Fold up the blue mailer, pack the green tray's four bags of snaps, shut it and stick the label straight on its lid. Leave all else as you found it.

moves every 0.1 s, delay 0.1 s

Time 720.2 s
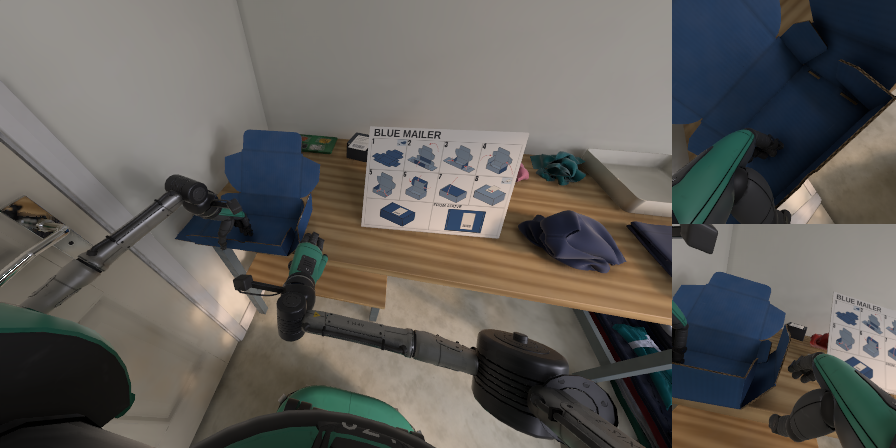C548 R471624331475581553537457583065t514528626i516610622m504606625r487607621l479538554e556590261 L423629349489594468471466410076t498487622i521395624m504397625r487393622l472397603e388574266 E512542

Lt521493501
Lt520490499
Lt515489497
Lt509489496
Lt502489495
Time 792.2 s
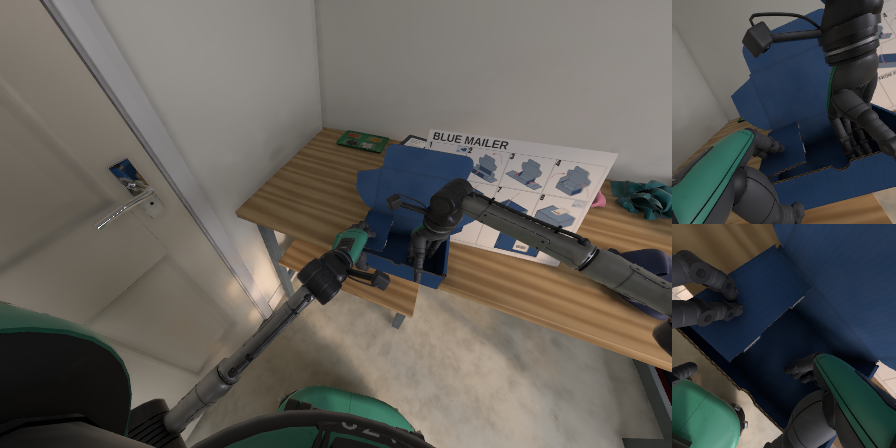C548 R545626323488583445519556581096t515488623i521605625m504606625r488607621l472604602e600562263 L517621331540587528481538409078t515486625i520397625m505391623r487393621l479462554e430605242 E512542

Li498495498m499504502r500501502
Rm501523494 Li500507503m499506503r500502502
Li501508504m498508504
Li501507503m498509504r500502500
Lm498510502r500500498
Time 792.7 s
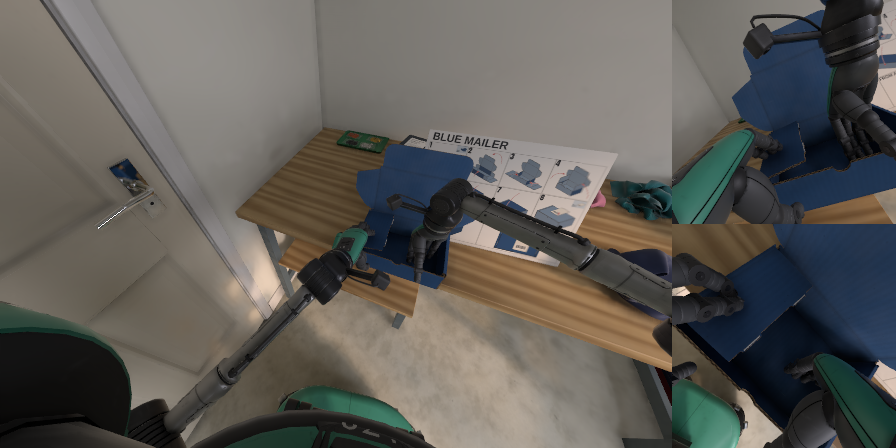C548 R545626323488583445519556581096t515488623i521605625m504606625r488607621l472604602e600562263 L517620332540587529481538410078t515487624i518396625m504393626r488393623l479462554e430605242 E512542

Lm498510500r500496496
Lm498506499r500497497
Lm499503498r500499500
Lm499502498r500502502
Lm500503498
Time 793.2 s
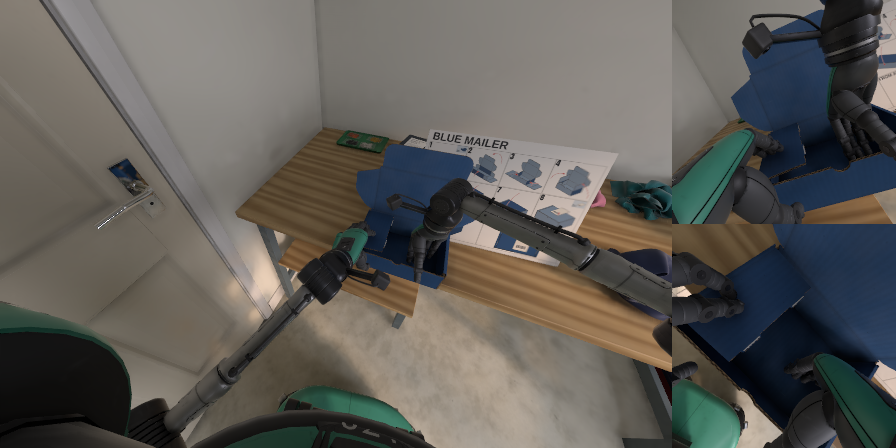C548 R545626323488583445519556581096t515488623i521605625m504606625r488607621l472604602e600562263 L517620332540587528481538410076t515487624i519398625m503393625r487391620l479462554e429605242 E512542

Lm501504500
L500504502i500505501m502505502
Li500509502m502505504r500502501
Li499509502m502507505r500503501
Li499509502
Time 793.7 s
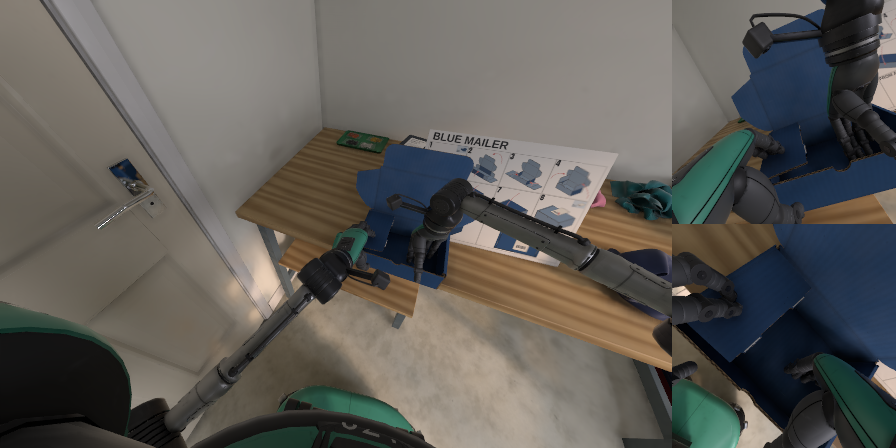C548 R545626323488583445519556581096t515488623i521605625m504606625r488607621l472604602e600562263 L517620332540587528481538410073t515487624i519403627m505395626r488393622l479462554e430605242 E512542

Li499509502m500503503r499500500
Lm498501500r500499500
Rm501524493 Li500501500m497498497
Li501493499m496493495
Li502485496m496492494r500500499
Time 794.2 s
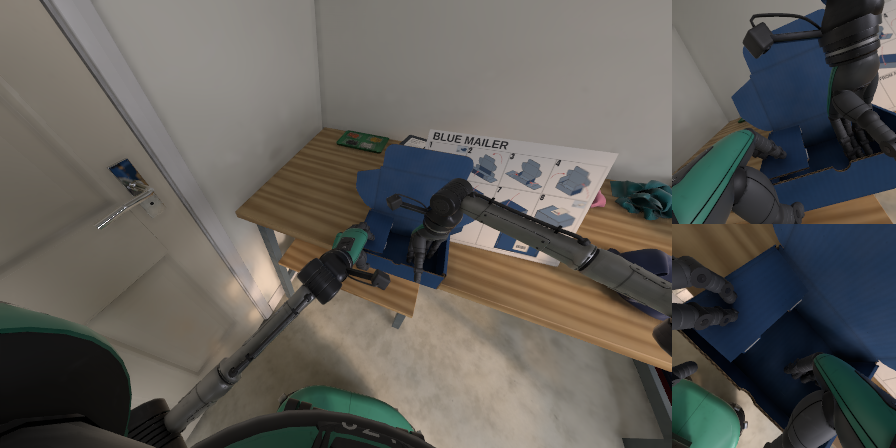C548 R545626323488583445519556581096t515488623i521605625m504606625r488607621l472604602e600562263 L517620332540587528481538409069t515486625i518410628m503395626r488393622l479462554e430605242 E512542

Li502485496m500498498r500500499
Li502485495m502503501
Li501486495m503504503
Li499490496m502503502r499502501
Li498501500m502505503r499503502
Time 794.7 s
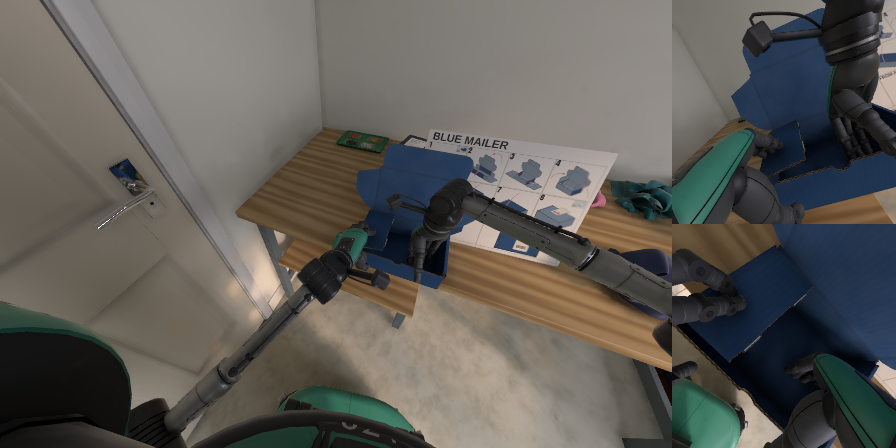C548 R545626323488583445519556581096t515488623i521605625m504606625r488607621l472604602e600562263 L517621332540587528481538409080t515487624i521393624m503391624r488392621l479462554e430605242 E512542

Li499508503m503508504r499503502
Li499509503m503510504r499503502
Lm502511503
R501509498t500506502i500497501m500512498r500497500l500498501 Lm501511501r500501500
R501498499t500512501i500492501m500496500r500491500l500494503 L501506501i500503501m499509500r500500499
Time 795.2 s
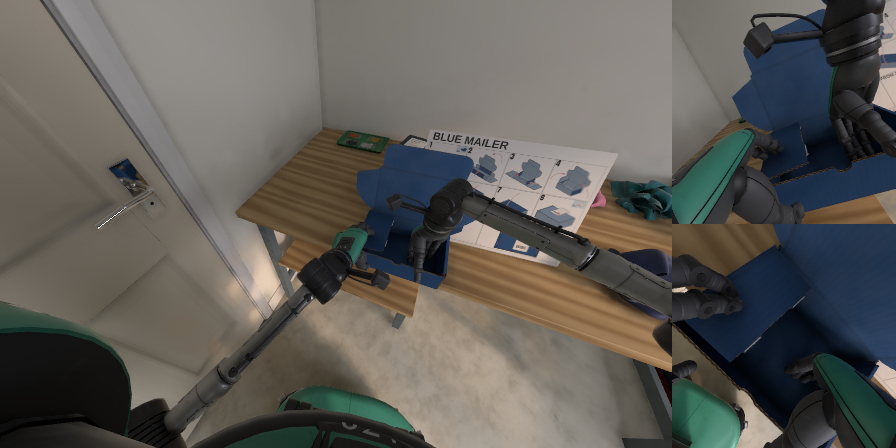C548 R545626323488583445519556581096t515488623i521605625m504606625r488607621l472604603e600562263 L517620332540587529481538410075t515487624i519398625m506394627r487394623l479462554e430605242 E512542

R501485499496499501500t500515501i500488501m500489500r500487500l500490505 Lm497505498r501498497
R500475501499498501500r500487500l500489504 L500506500m496502498r501498497
R499471501503496500500t499510499i500496498m500488500r500487500l500488502 Li500499500m494500497r501497497
R499474501508492499500t499511500i500494499m500488500r500487500l500489501 Lm495499499r500498500
R499478501512489498500t500513500i500490499m500488500r500487500l500488500e511488494 Li500498500m496500501r499500502
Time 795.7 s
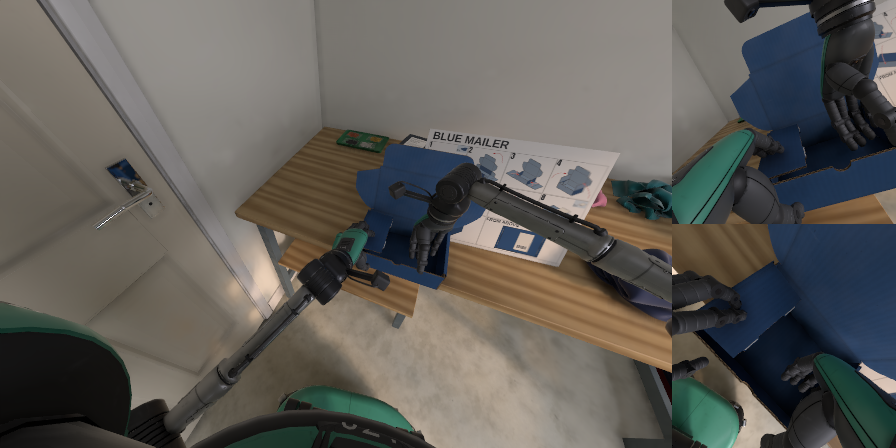C548 R545616323490584446515555582070t515507624i521591626m504593625r488587621l472585609e601559263 L517621331540587528481538410075t515486625i519400626m502393623r488392619l479462554e429605241 E512542

R499481502514488497500t500512500i500489500m500488500r500488500l500489500 Lm500503504
R499482502514488497500t500510500i500488500m500488500r500490500l500494500 Lm503506505r500503502
R498482503514488498500t500503500i500488500m500488500r500495500l500496500 Lm506508505r500505502
R498482504514487498500t500502500i500495500m500495500r500497500 Lm507509504r500505502
R496485507513486498500t500502500i500495500m500495500 Lm506510501r500505502
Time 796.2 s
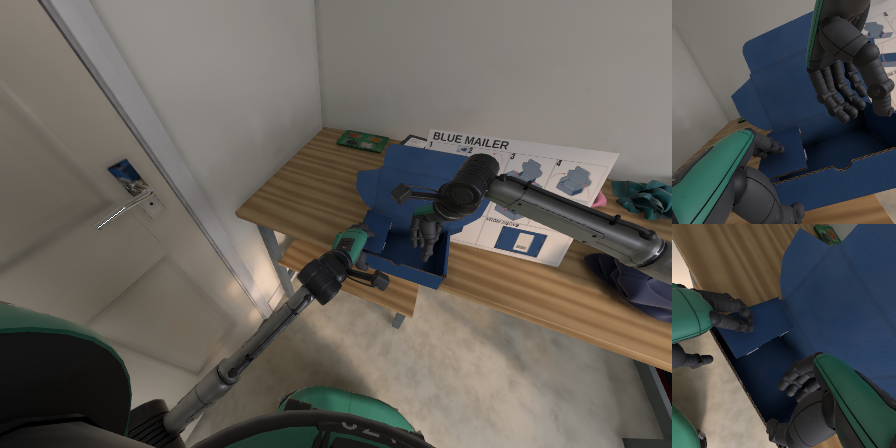C548 R545607325503595468497532595037t515521625i521573625m504573625r488572621l472573609e606555259 L516621331540587529481538410075t515487624i519400626m505393627r488393622l479462554e429605241 E512542

R493489509512486499500t500504500i500498500m500499500 Lm503506499r499504502
R489493512509484500500t500501500m500499500 Lm498499497r498504501
R486495514507483501500t500503500i500498500m500499500 Lm493495495r498503500
R483497517506482502500t500500499i500499500 Lm495498498r498503499
R482499518506482502500t500499500 Lm495499499
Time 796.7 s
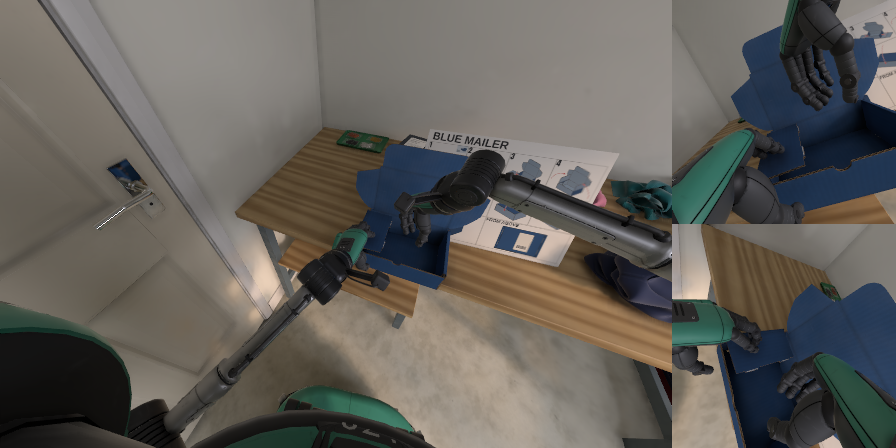C548 R540602331510599487470515594031t515524625i521569625m504571625r488571621l472572609e607554258 L517621331540587529481538410075t515486625i519400626m504393624r487393621l479462554e429605241 E512542

R481499518506482502500t500499500 L500504500m499501502
R481499517506482501500e491499511 Lm501502503r500505501
R480499518506482501500 Lm503504504r501505503
R480499518506482502500 Lm504506504r502505503
R480500518505482502500 Lm503508502r502506504
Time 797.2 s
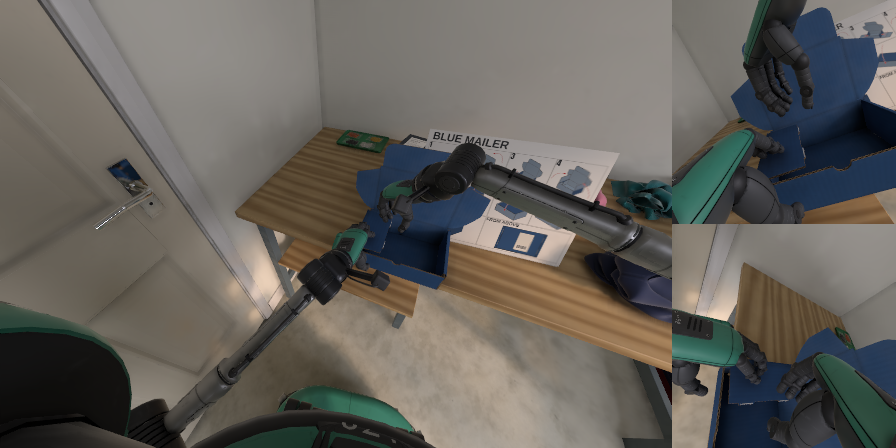C548 R530601341510600500441506580031t515524624i521569625m504570625r488571621l472572609e603554264 L517621331540587529481538410075t515486625i519400626m504392627r488393621l479462554e429605241 E512542

R481502518505481502500 Lm501508500r501504503
R483504517504481502500 Lm499503498r499503502
R485507516503481503500 Lm496499497r497502500
R487509516503481503500 Lm494497496r495497497
R488511515503482503500 Lm494497496r494493495
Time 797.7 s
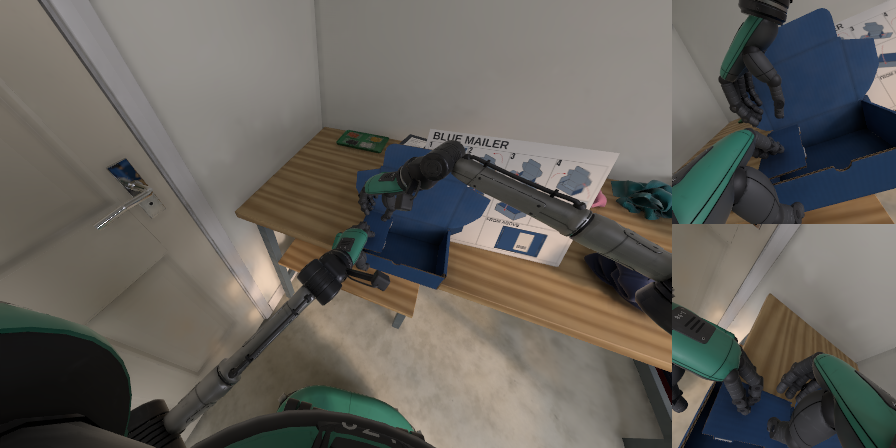C548 R521603350504599509417498556031t515524624i521569625m504570625r488571621l472572609e595556270 L517621331540587529481539410074t515486625i519400626m504394625r488393623l479462554e429605241 E512542

R490513512502485503500 Lm495497498r495494495
R492515508502489503500 Lm499499502r499499498
R497517505501493502500 Li501499500m503506505r503505501
R500518502 Li501500500m507508506r504505503
R502519501 Lm509508505r503504503
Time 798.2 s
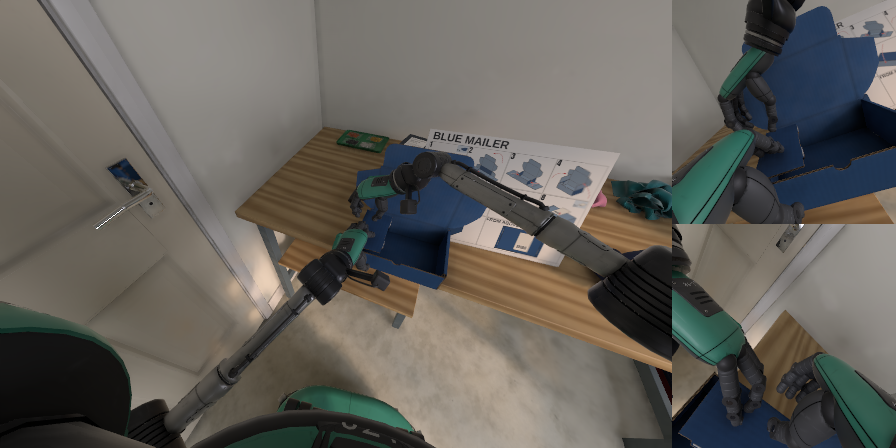C548 R516610355498599512408493537031t515524624i521569625m504570625r488571621l472572609e587560273 L517621331540587528481538409077t515486624i519400626m501390624r484389618l479462554e429605241 E512542

R502519501e498504499 Li500499500m508511504r502503503
R502518502 Lm504512502r502505504
R503516501 Lm498509500r502506504
R503519501 Lm496499497r500507503
R503521501 Lm496493497r499509502
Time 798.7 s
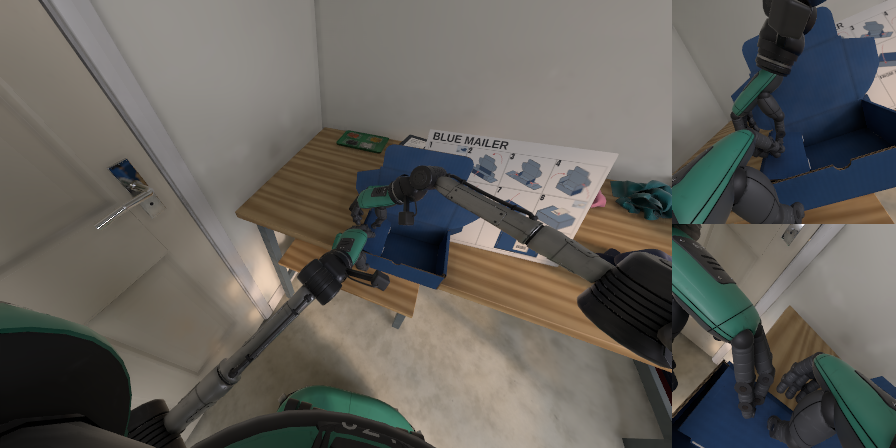C548 R517619355497599512407493537029t516526624i521569625m504570625r488571621l472572609e586563273 L516621332540587529481538410071t515487624i520400626m508402628r489392623l479462554e429605241 E512542

R503519502 Lm497493498r498504500
R502516501t500499501 Lr496500498
R501516500 Lr496498497
R501515500 Lm500499500r497500498
R501514501 Lr500504500
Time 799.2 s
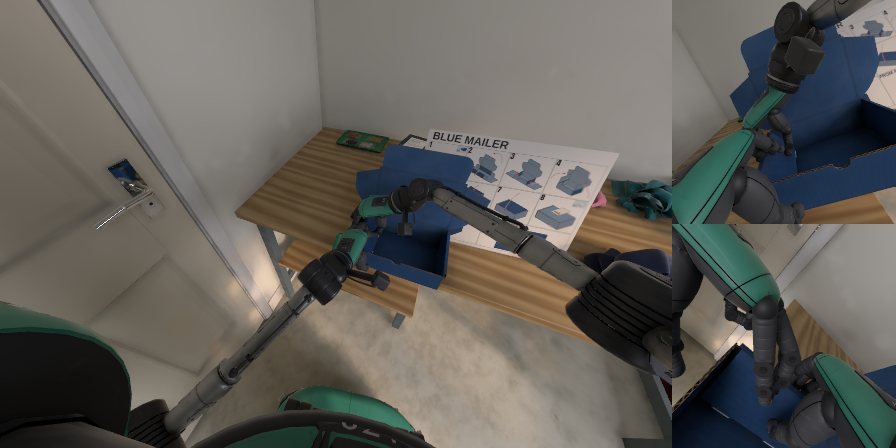C548 R518626355498599512407493537032t515522625i521569625m504570625r488571621l472572609e584566272 L517621331540587528481538409074t515486625i519400626m504394625r486391620l479462554e429605241 E512542

R501513501 Lr502507503
R500509501t500502499 Lr503509505
Lr504507505
R500501500 Lr503508504
Rt500502500 Lr502509504
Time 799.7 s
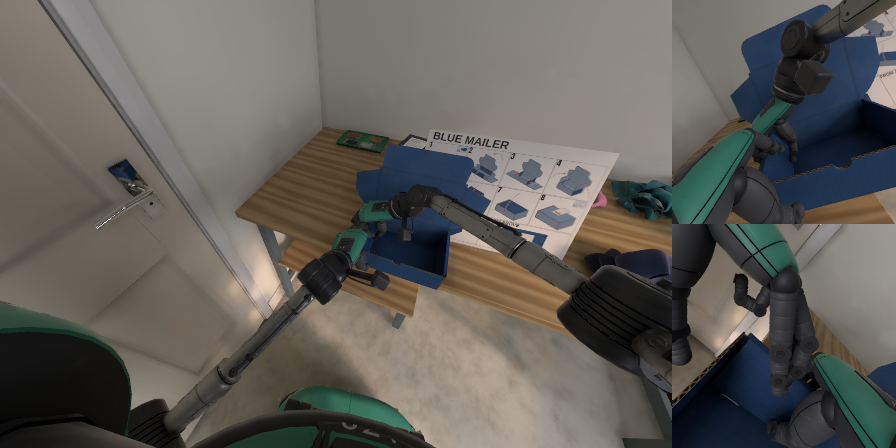C548 R519631356498599512407493537033t515522624i521570625m504570625r488571621l472572609e582568272 L516621331539587528481538409075t515486624i519400626m504394625r489392622l479462554e429605241 E512542

Rt501503500 Lr500510503
Lr497508501
Rt501502500i500498500m500498500r500498500l500498500 Lr495501499
Rt500501500i500495500m500495500r500496500l500495500 L498501500498501501500r493497497
Ri500499500r500496500l500495500 L495497500499500502500r494498497
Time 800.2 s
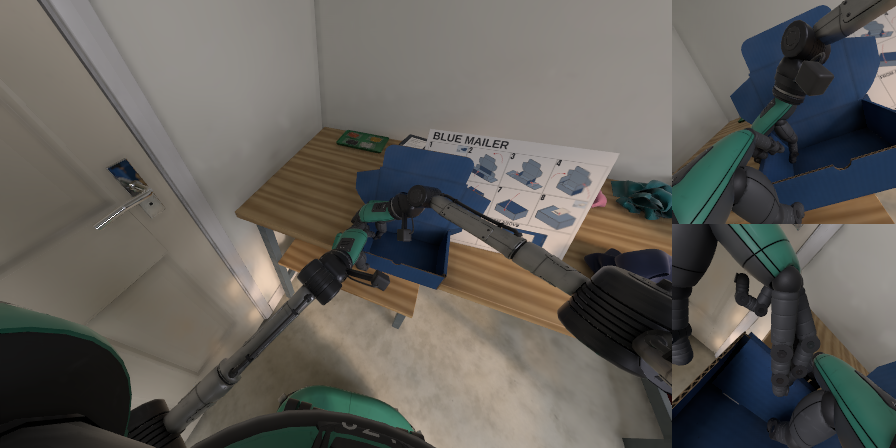C548 R519631356498599512407493537032t515523625i521569626m504570625r488570621l472572609e582569272 L516621331540587529481538410075t515486624i519400626m504394625r488393622l479462554e429605241 E512542

R499500501t501508498i500497499m500499499r500494500l500495500 L493493501499500503500r496500498
R498500501t503527492i499488496m500496498r500498500l500497500 L493491500500500503500i500497499r502502500
R497500502t505542482i499479493m500491496r500496499l501498500 L493491500500500503500i501495499r504502502
R497499501t505540480i499478491m500490496r500493498l501497500 L493492500500500503500r504502502
R497499501i499475490m500488495l501496499 L496494501500500502500i501496499
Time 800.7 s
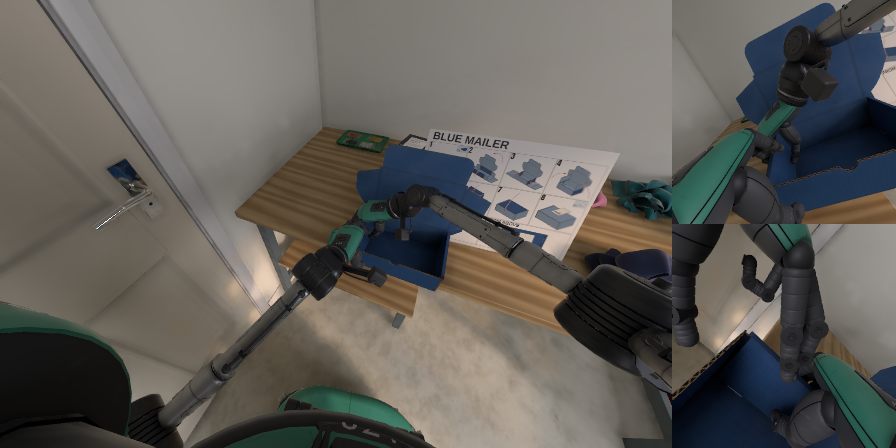C548 R518631356498599512407493537018t516533622i521565625m504566624r488566621l472566609e581568272 L513618331535589528479537409076t515486624i519398625m504394625r485392620l479462554e427605242 E512542

R497499501t503526486i499476490m500490497l500498500
R497499502i500475490m501490497l500498500 Li501499500r501500500
R498499501t502525487i498473489m501490497r500498500
R498499501t500529485i493478490m501489496r501496499l500498500
Rt501531483i496476488m500488495
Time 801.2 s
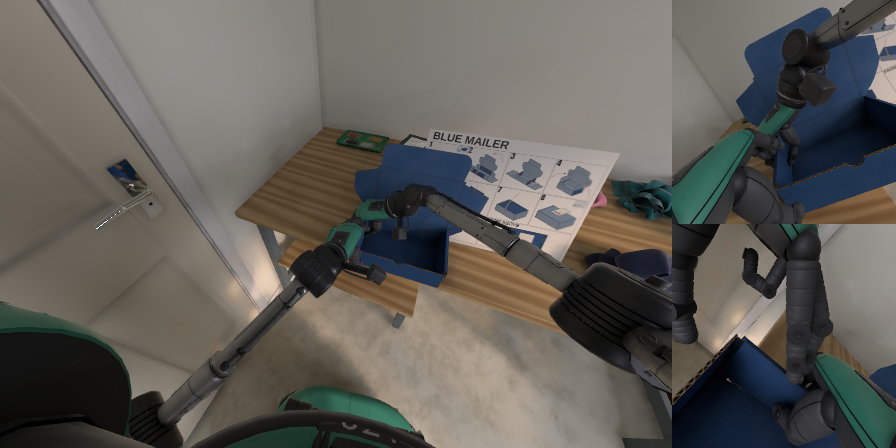C548 R516631357497599512407493537003t517541621i522559624m504560624r487561621l473562609e580568273 L512617332534590528478536409078t515487624i521394624m504394625r487393621l479462554e427604243 E512542

hold
Ri500474488m500488495r500497499l500498500
hold
hold
Rt503531483i499474487l500498500
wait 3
Rt502531483m502488494l500498499
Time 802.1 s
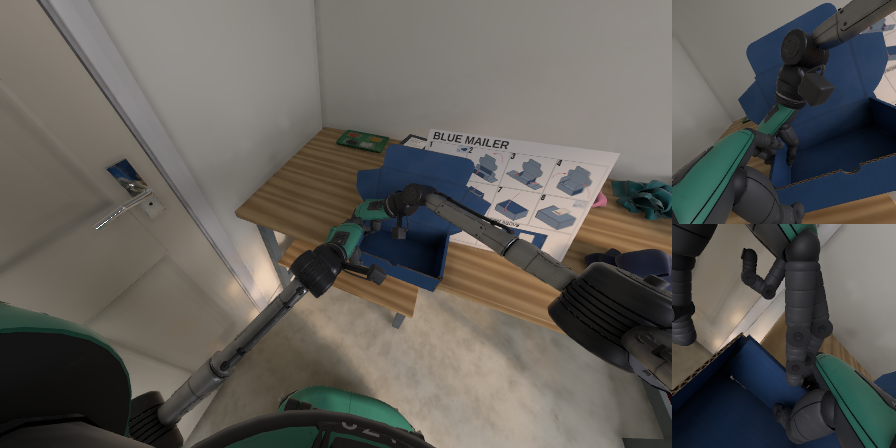C548 R516631357497599512407493537003t516541621i521559625m503559624r488559620l473559609e580568273 L512617332534590528478536409078t515487624i521394624m504394625r488393621l479462554e427605243 E512542

L499499498
hold
L499499499
hold
Rt501530484m500487493r500497499l501499500
Ri499478489m500488493
Rt499523490i499482492m500490495r500498500 L499501500498500501500
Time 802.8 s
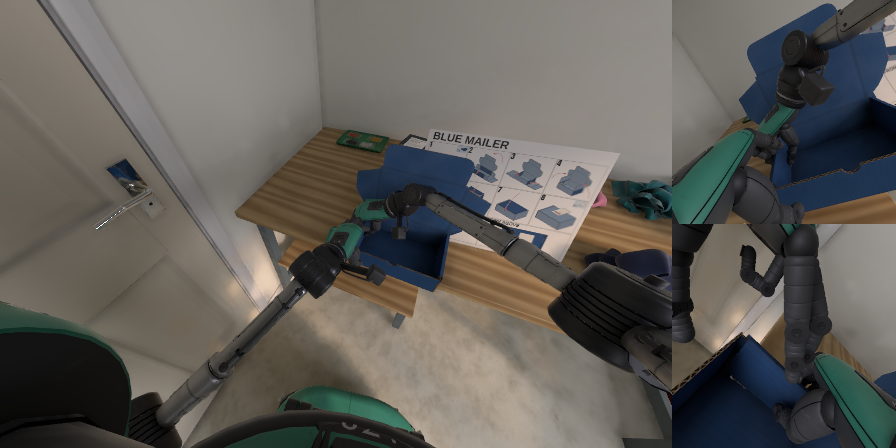C548 R516631357497599512407493537003t516541621i521559625m504558624r488559620l473558609e580568273 L512617331534590528478536409078t515487624i521394624m504394625r488393621l479462554e427604243 E512542

Rt498515494i499486494m501492495r500499500 L499504500496501502500
Rt497510497i500489496m501493497 L499507500496501502500
Rt498508498i501491497m501494497l501500500 L500508500
Rt498507498m501495498r501500500l500501500 L500508500
Rt498506498r500501500 L500508500
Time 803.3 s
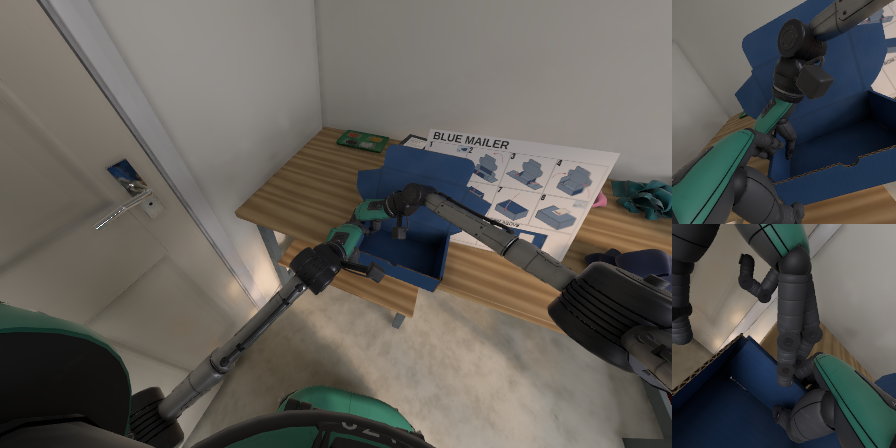C548 R516631357498599512407493537005t515539623i521559625m504558624r487559621l473558609e580568273 L511619331532592524477532408078t515487624i521394624m504394625r488393621l479462554e427604244 E512542

Rt498505498m500497498 L500508499
Rt498504498i499492497 L499508500m499501500
L499507500499500500500m497502500
Rt499504499i499493498m500497499 Lm497503500r500502501
Lm498502501
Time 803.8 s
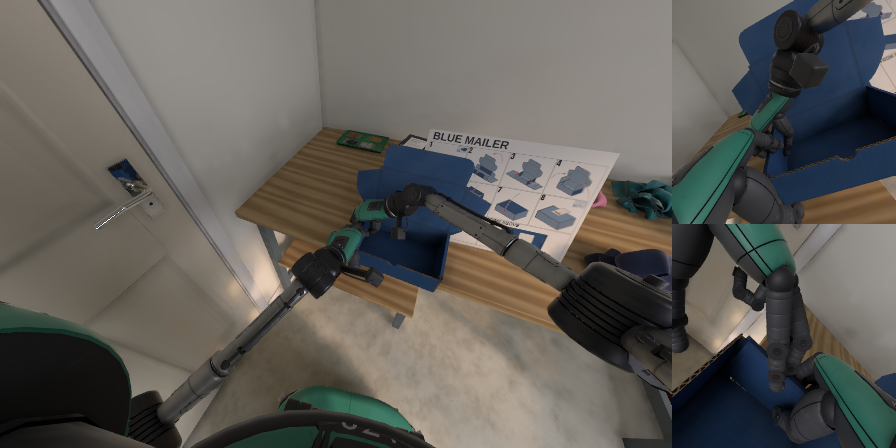C548 R516631357498599512407493537006t515538623i521558625m504558623r488559621l473559609e580568273 L512622331533591524477533408078t515487624i521394624m506392625r487392621l479462554e426604243 E512542

Rt499504499m500498499 Lr501502501
Rt499505499i500492497m500497499 Lm498502501r502502501
Lr503503501
Rt499506498
Rt500518493i499486494m501493497r500499500 L498499501r503505502
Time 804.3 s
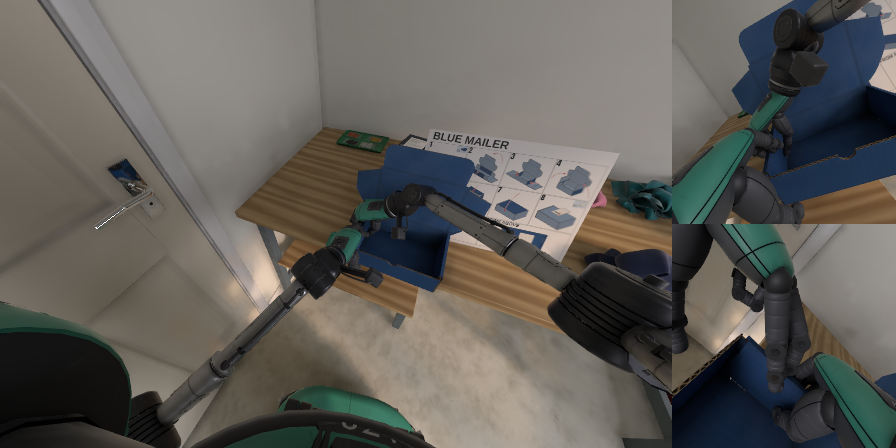C548 R516631357498599512407493537006t515538623i521558625m504558624r488559621l473559609e580568273 L512622331533591524477533408079t515487624i521394624m506392625r487392621l479462554e426604243 E512542

Rt503532483i499478489m501489494r500497499l500499500 L497492502r503506502
Rt504536479i499475487m501487493r501496499 L492487501r503507502
Ri500474487 L488483499r502506501
Rl500499500 L483484496r498499499
Rr500498499 L479485493r497495499e479494498
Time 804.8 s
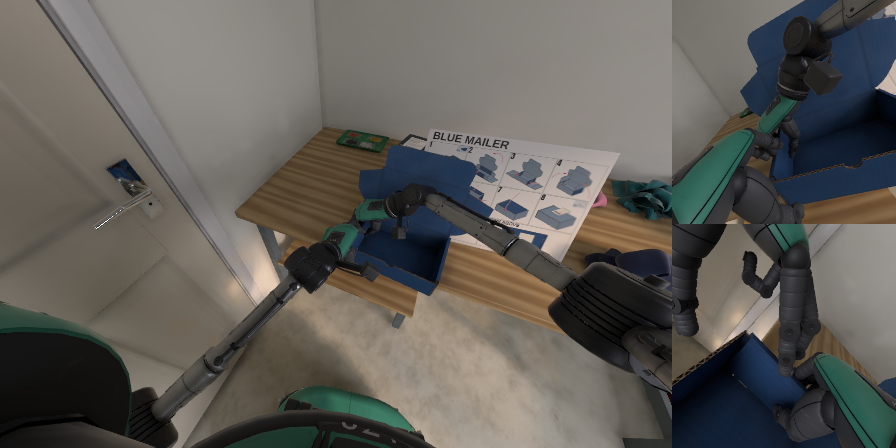C548 R516631357498599512407493537003t516540623i520558625m504557623r488557620l473558609e580568273 L509619331532592523476531408077t515487624i521394624m504394626r490398623l479462554e424604244 E512542

R503500498t503534481l500499500 L469493495501498502500r498495499
R508500497 L458503499502494504500r499497499
R515500496500499500500 L453512499503492506500
R521501495l500499500 L453516497503491507500
R524501495500498500500e514498493 L456522492501491507500
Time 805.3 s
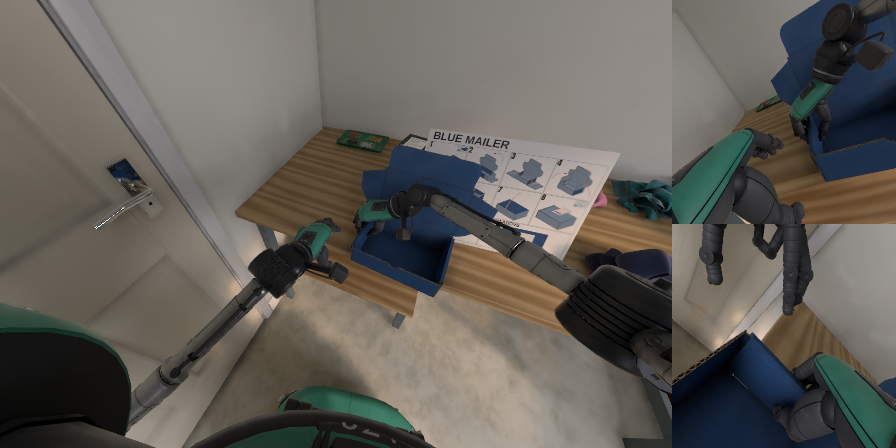C548 R519631356497599512407493537003t516540623i519558625m504557623r488557620l473557609e582569271 L491616330526593527481533407077t515487624i521394624m504394626r488393622l479462554e412599238 E512542

R525502494500498500500e514497493 L461527487499492507500
R525502494500498500500t502534481m501487493l500498500 L466533482497492507500
R525502494500498500500 L469535479497492507500
R522503495 L471536477497493507500
R517503496500498499500 L471536476497493507500e498490472
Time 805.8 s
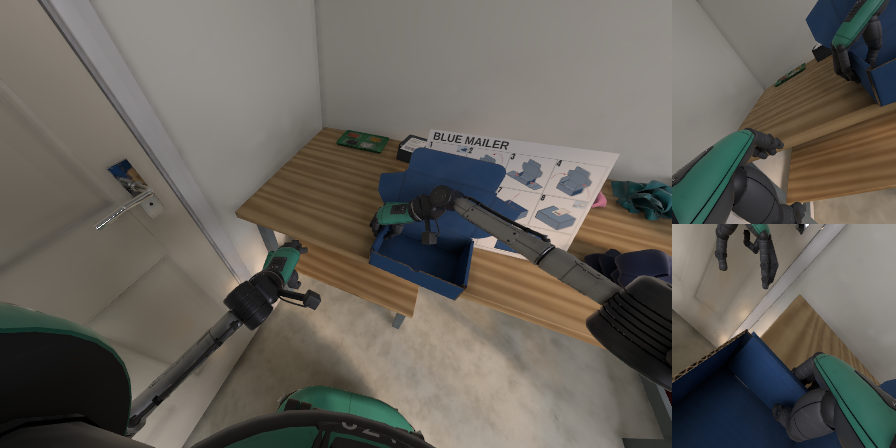C548 R532631353497599512406493533003t516540623i520558625m506557623r488557620l472555609e589568267 L470631323511595529491530405077t515487624i521394624m504394626r488393621l479462554e406594222 E512542

R510503497 L471537476497494505500
L471536476497495503500
R501503500499500500500 L472536475496496502500
L472535474496496501500
Rt501533482l501499500 L472535474497497501500
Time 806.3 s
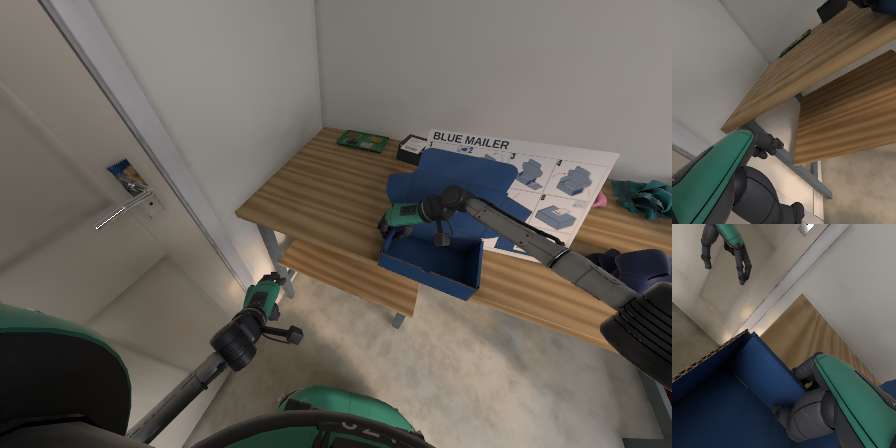C548 R536631352497599512405493532003t516540623i520558625m506557623r488557620l472555609e592568266 L455650310501597524499524403077t515487624i521394624m504394626r487393621l479462554e405588208 E512542

L472535475497497500500
L472535474497497500500e503491484
L472534474496496500500
L480525481
L491511492
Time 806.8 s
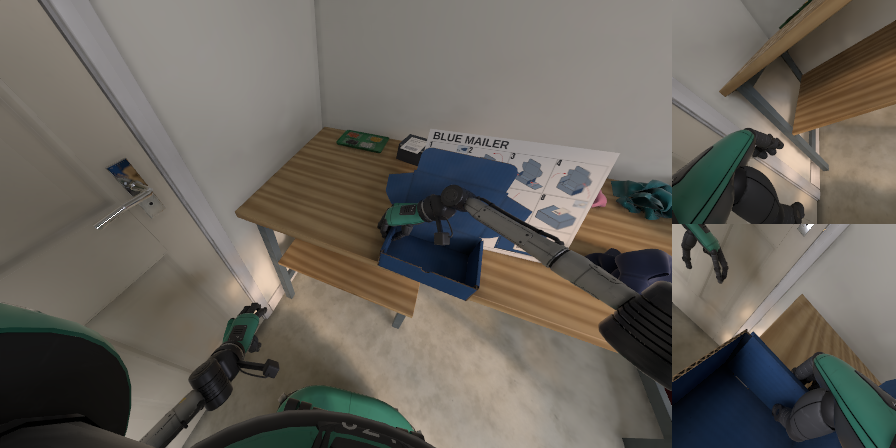C548 R536631352497599512406493532003t516540623i520558625m506557623r488556620l473555609e591568266 L440668296500598518504518402077t515487624i521394624m504394626r487393621l479462554e406583199 E512542

hold
Rt500533482i500473486m499486492
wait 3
L501500501
hold
hold
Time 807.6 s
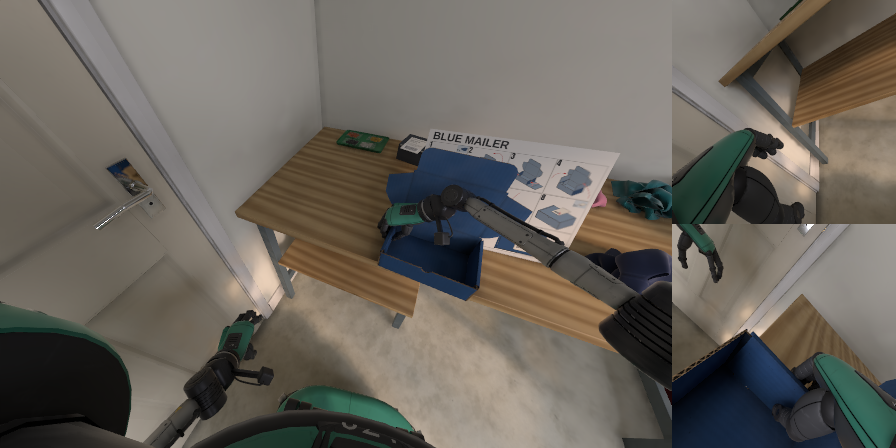C548 R536631352497599512406493532003t516540623i520558625m506557623r488556620l473555609e591568266 L438671294499598517505517402077t515487624i521394624m504394626r487393621l479462554e407582197 E512542

R501503500500499500500
R501504500500498500500
R501505500500497500500
R501505500500496500500
R500506500500496499500
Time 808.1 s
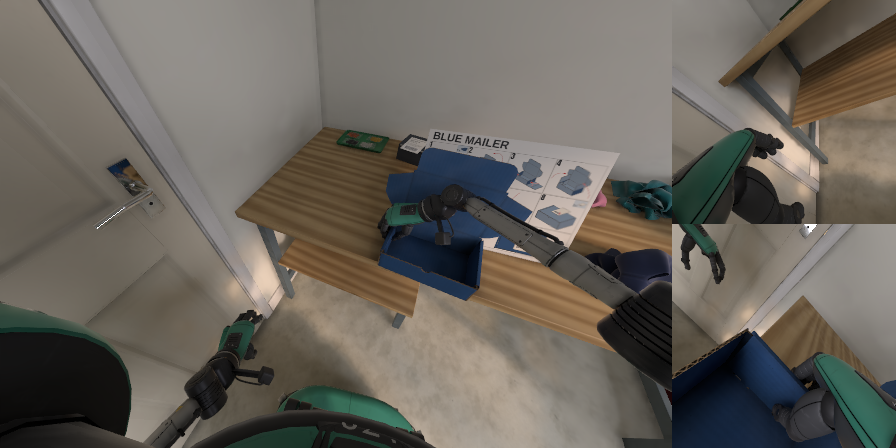C548 R536631352496599512405493530003t516540623i520558625m506557623r488556620l473555609e591568266 L438671294499598517505517402077t515487624i521394624m504394626r487393621l479462554e407582198 E512542

R500506500500496499500
R501507500499496500500
R501507500499497500500
hold
hold
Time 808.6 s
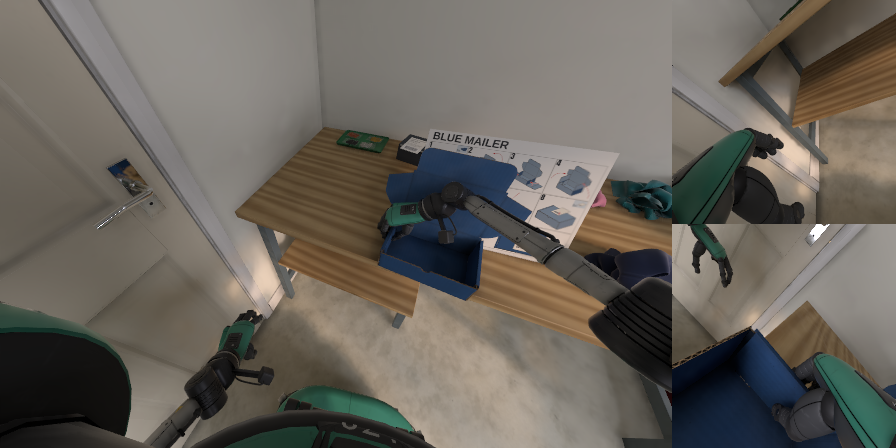C548 R536631353495599512403492524003t517540623i520558625m506556623r488555619l473554609e589568268 L438671294499598517505517402077t515487624i521394624m504394626r487393621l479462554e407583198 E512542

R500507500500499499500
R500506500
R501504500
R501502500
R500500500
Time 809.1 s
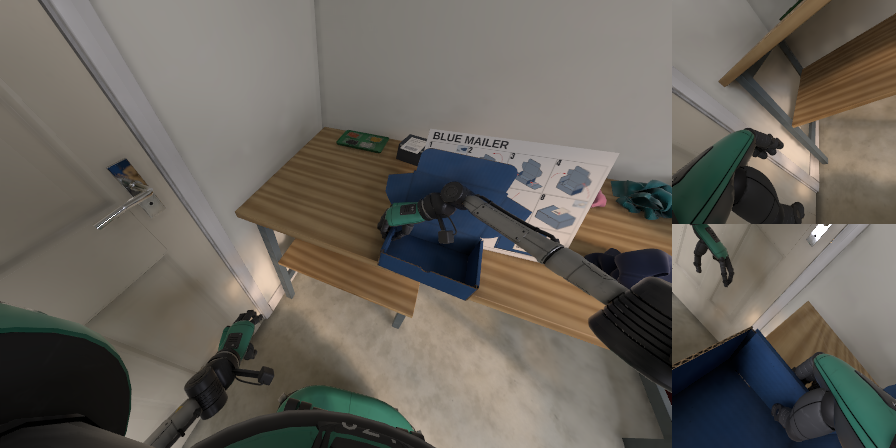C548 R536631353496599512403493524003t517540623i520558625m506556623r488555619l473554609e589568268 L438671294499598517505517402077t515487624i521394624m504394626r487393621l479462554e407583198 E512542

R500499500
hold
hold
hold
hold
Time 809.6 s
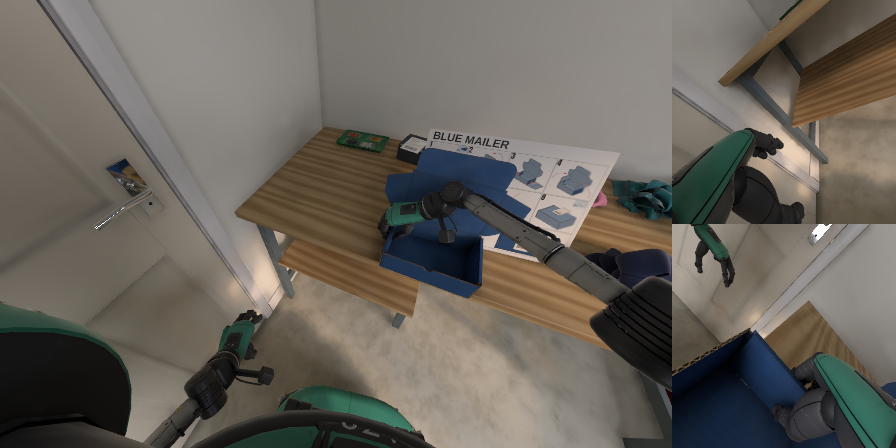C548 R536631352496599512403493524003t517540623i520558625m506556623r488555619l473554609e589568267 L438671294499599517505517402077t515487624i521394624m504394626r487393621l479462554e407582197 E512542

hold
Rt498533482i499474487m499486492r500499500l499500500
hold
hold
R500499500t498518493i499486495m499493496
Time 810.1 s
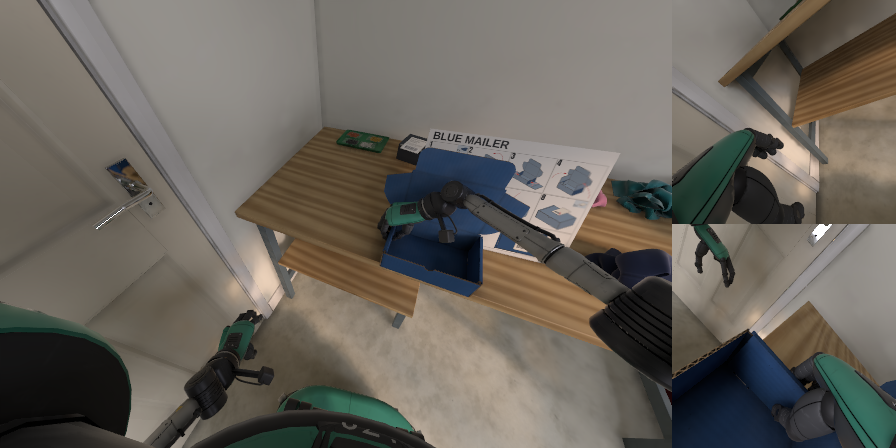C548 R536631352496599512403493523003t516540623i521558625m506556623r488555620l472554609e589568267 L438671294499599517505517402077t515487624i521394624m504394626r487393621l479462554e407582197 E512542

R500498500t501500500i499500500m500499500r500500499l501500500
Rt500499500i499501500m500501500r500501500l501501500
Ri500502500m501501500r500502500l501502500
R500499499t500499499i500502499m501502499r500503500l500503500
R500498499t500498499i500503499m500502499r500503500l500503500
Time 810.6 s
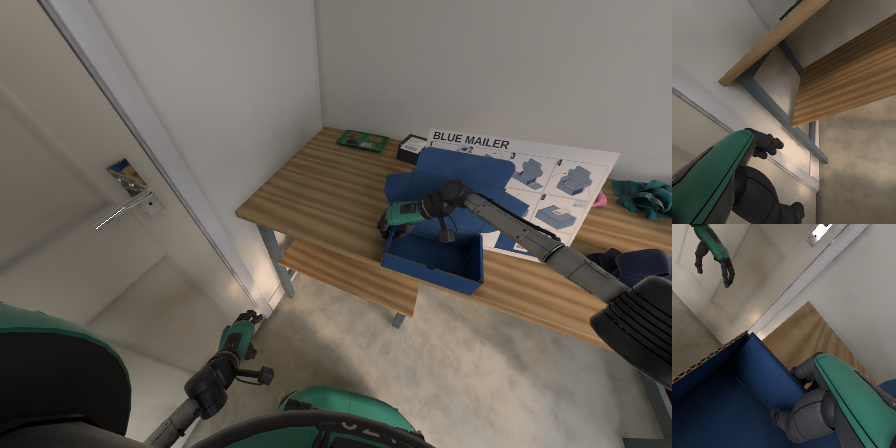C548 R536630352496599512403493523007t517537623i520560626m506558624r488556619l473555609e589568267 L438671294499599517505517402077t515487624i521394624m504394626r487393621l479462554e407582197 E512542

R500498500t499489500i500508500m500510501r500510501l499512500
R499496500t498486501i500509501m499512502r500510502
R499486499t499490502m498509502r500509502l500509500
R499473498t499496501m498502501l500507500
R499466497
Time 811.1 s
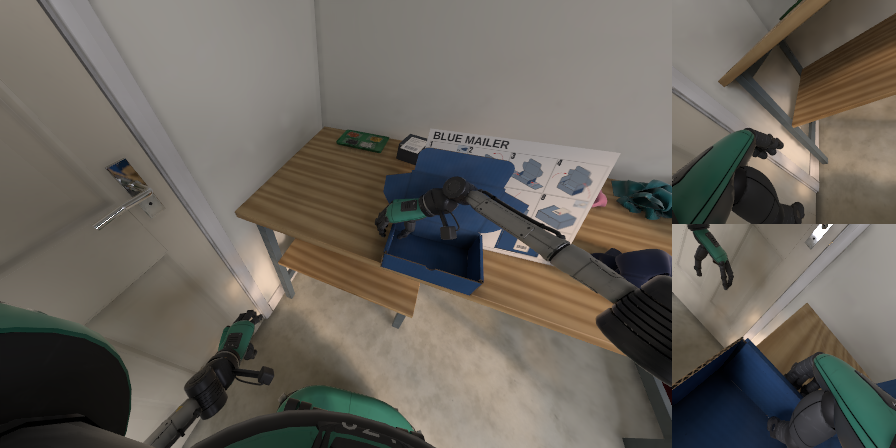C548 R536626352496599512403493523032t515524624i520570626m505571625r488569621l473569609e591567267 L438671294499599517505517402077t515487624i521394624m504394626r487393621l479462554e407582197 E512542

R499466496i501500500e511485500
R500467495e511485499
R501468494e512486497
R503474492498506501500m500501500
R505481491497514501500
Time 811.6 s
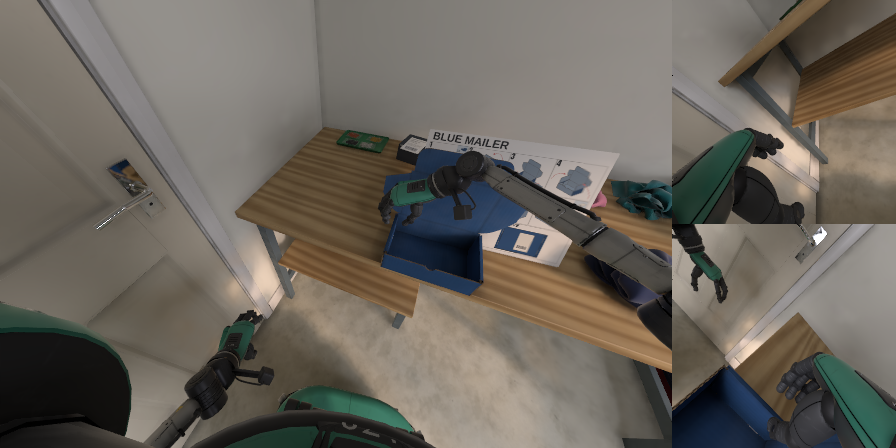C548 R536611350496599512403493524031t515524624i521570626m504569625r488570622l473573609e597560266 L438671294499599517505517402077t515487624i521394624m504394626r487393621l479462554e407583197 E512542

R507487490497518501500 L500499500
R507489489497519501500
R508489488497519501500
R508489488497518501500
R508490488497518501500
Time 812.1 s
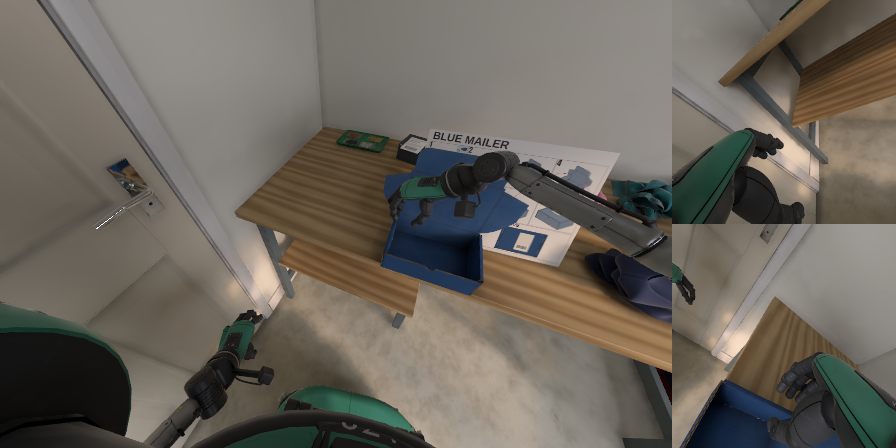C548 R540603344498600508416494554032t515524624i521570626m504570625r488570622l473573609e606556259 L438671294499599517505517402077t515487624i521394624m504394626r487393621l479462554e407582197 E512542

R509491488497519501500
R509491487497519501500
R509492487497519501500
R509494487498519501500
R509495487499519501500
